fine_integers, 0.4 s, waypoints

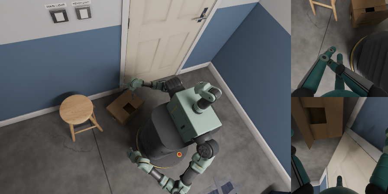R 179 -556 483, 1 -30 -95, -11 -95 30, 142, tips 0 -109 127, 95 55 129, -96 55 129. L 399 21 519, 15 -53 -84, -71 -65 28, 30, tips 0 -34 130, 13 -13 155, -16 -8 155. Camera 563 161 1931, -30 -35 -89, -91 39 15
17931,-55606,48304,28362,-1476,361,14210,0,-10874,12710,9529,5493,12882,-9561,5534,12850,39921,2120,51856,24517,-9755,4812,3023,0,-3379,12995,1292,-1253,15515,-1567,-792,15533

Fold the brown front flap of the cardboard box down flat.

17929,-55644,37901,28363,-1476,365,14210,0,-10885,12730,9571,5527,12860,-9559,5522,12860,39902,2083,41453,24516,-9753,4815,2984,0,-3391,13020,1296,-1228,15491,-1538,-761,15524
